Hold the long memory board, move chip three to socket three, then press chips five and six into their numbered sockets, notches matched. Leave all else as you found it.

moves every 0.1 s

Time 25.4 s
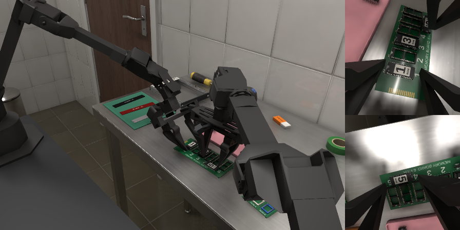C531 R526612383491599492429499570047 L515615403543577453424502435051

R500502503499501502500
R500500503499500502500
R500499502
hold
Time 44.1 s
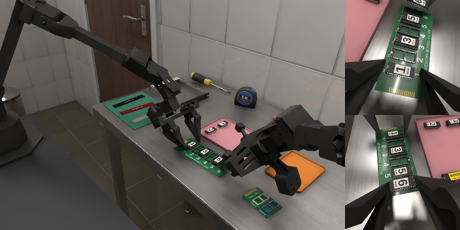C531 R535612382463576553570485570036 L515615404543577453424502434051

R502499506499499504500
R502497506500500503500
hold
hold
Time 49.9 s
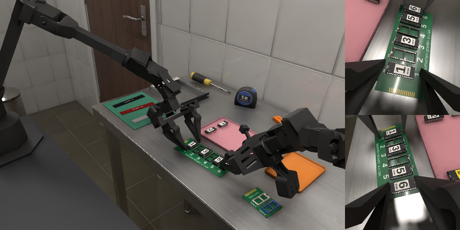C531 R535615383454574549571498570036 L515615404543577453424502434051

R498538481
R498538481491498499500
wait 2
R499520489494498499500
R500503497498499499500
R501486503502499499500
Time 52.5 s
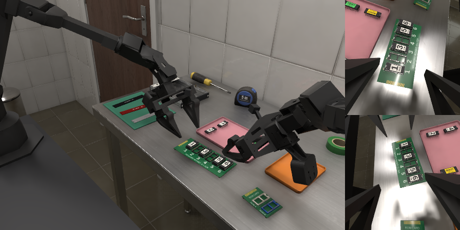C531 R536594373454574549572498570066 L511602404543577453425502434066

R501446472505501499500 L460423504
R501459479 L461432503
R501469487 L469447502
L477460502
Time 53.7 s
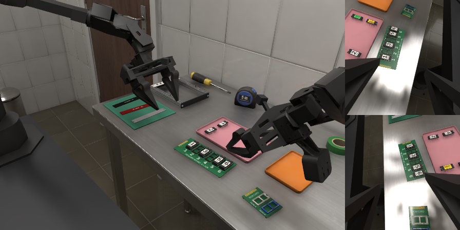C531 R536587366455574549572498569066 L498584405543577453424502435066

hold
hold
hold
hold
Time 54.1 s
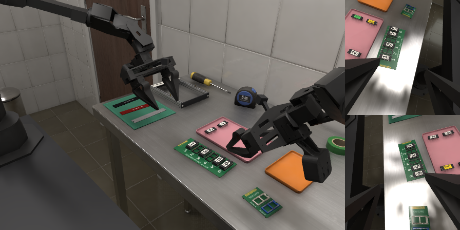C531 R536587366455574549572498569066 L498584405543577453424502435066

done
